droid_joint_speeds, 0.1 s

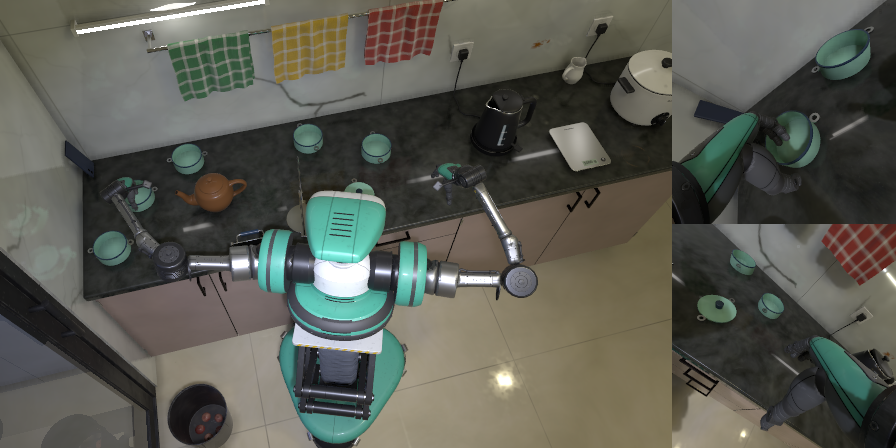R joints 67 98 -22 126 -73 75 -170, 418 -299 1045, 0 1 -100, 90 43 1, 96, tips 15 -12 123, 21 106 124, 4 106 125, -13 107 122, -28 104 102. L joints 78 109 -68 64 112 -56 -24, 342 781 925, 0 1 -100, -92 -40 0, 53, tips 15 -10 124, 24 -77 126, 6 -77 125, -10 -41 66, -22 -39 60. Torso joints 161. Base. Camera -648 -70 2518, 52 6 -85, 11 -99 -1

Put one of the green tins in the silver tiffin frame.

[0.01, 0.03, -0.02, 0.01, 0.02, -0.02, -0.01, 0.00, 0.000, 0.000, 0.000, 0.000, 0.000, 0.000, 0.000, 0.000, 0.000, 0.000, 0.000, 0.000, 0.000, 0.000, 0.000, 0.09, 0.10, -0.36, 0.18, 0.21, 0.32, -0.06, 0.51, 0.000, 0.071, 0.000, 0.000, -0.013, 0.000, 0.000, 0.000, 0.000, 0.000, 0.000, 0.000, 0.000, 0.000, 0.000, 0.000, 0.000, 0.000, 0.00]
